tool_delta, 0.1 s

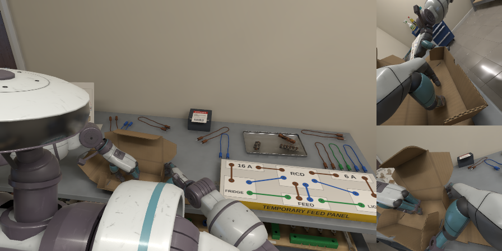R -105 829 872, -79 60 14, 17 0 99, 119, tips 21 -34 140, 30 160 130, 5 154 139. L -222 828 906, 6 97 22, -98 1 20, 17, tips 20 -31 153, 23 -85 154, 9 -54 91. Base. Camera 1711, 1 53 85, 100 -3 0

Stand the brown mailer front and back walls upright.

R499500504501500500500t500508505i500500500m500501497 L504502517500501501503t502502501i500498501m500500499 B500500500
